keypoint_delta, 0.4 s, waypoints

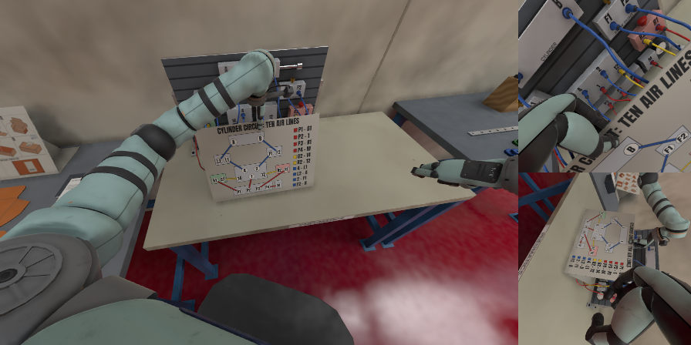R 374 314 239, 25 82 51, -90 -1 44, 13, tips 14 21 91, 14 57 92, 6 36 62. L -9 342 490, 3 98 -17, 20 -17 -97, 0, tips 13 -32 104, 20 -42 106, 4 -43 105. Base. Head 17 46. Camera 615, -2 77 64, 100 2 0

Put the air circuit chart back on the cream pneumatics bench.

R500500499500500501500500501t500500500i500500500m500500500 L509478456499500500499500500t502480491i496515493m500504497 B500500500 E500500
